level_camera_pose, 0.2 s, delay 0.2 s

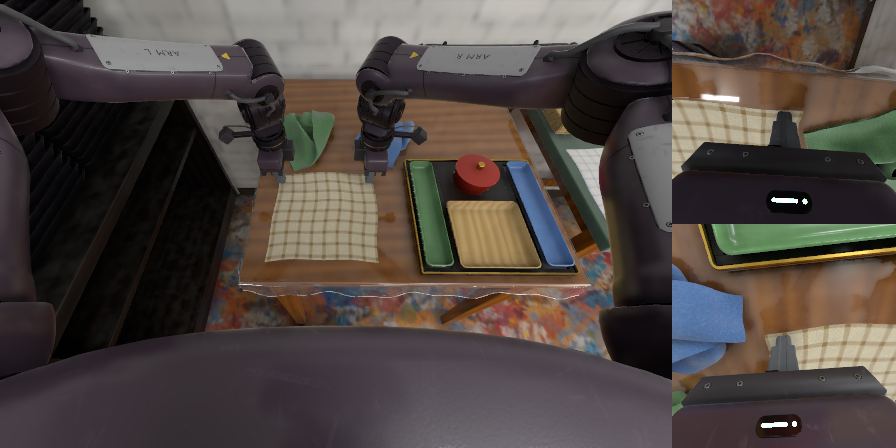R 86 527 436, 0 100 1, -1 1 -100, 0. L -140 528 438, 0 100 1, 1 -1 100, 0. Base. Head 0 60. Camera 1248, 0 87 50, 100 0 0
R521632359500600501499501400000 L465632359500600501501499600000 B500500500 E500500

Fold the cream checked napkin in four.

R521628357500600507499507400000 L465628357500600507501493600000
